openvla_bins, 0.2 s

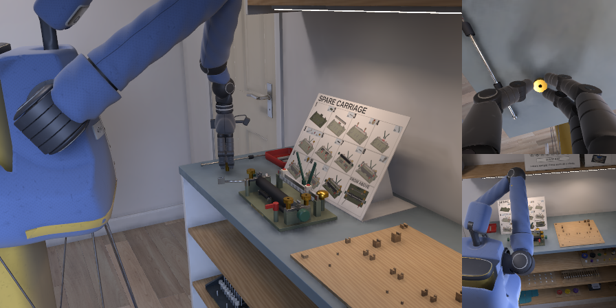R -14 26 1790, 4 95 31, -2 31 -95, 16, tips 0 -21 176, 15 18 178, -15 17 178. Base. Camera 597, -5 -95 -30

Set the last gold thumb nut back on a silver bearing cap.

128 125 127 128 125 127 2 128 128 128 128 127 128 128 128 128 128 128 128
